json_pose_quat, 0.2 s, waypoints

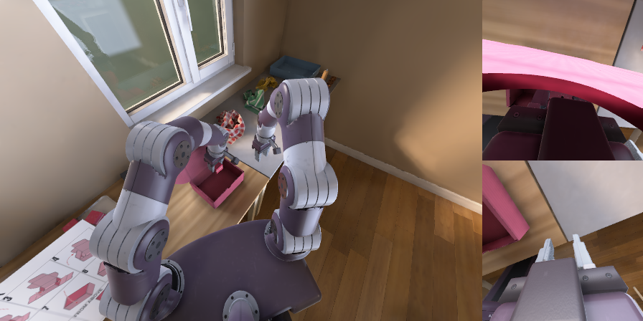R 426 -276 904, 1 -1 -100, 34 -94 1, 40. L 449 -53 900, 16 12 -98, 52 -85 -2, 43. Base. Camera 12 -26 1519, 55 -19 -81, -33 -94 0
{"right": {"position": [0.426, -0.276, 0.904], "rotation": [0.003, 0.985, 0.174, 0.002], "gripper": 0.040}, "left": {"position": [0.449, -0.053, 0.900], "rotation": [0.038, -0.958, -0.267, -0.094], "gripper": 0.043}, "base": [0.000, 0.000, 0.000]}

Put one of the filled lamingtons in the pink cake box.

{"right": {"position": [0.426, -0.275, 0.904]}, "left": {"position": [0.452, -0.058, 0.900], "rotation": [0.032, -0.959, -0.266, -0.097]}}
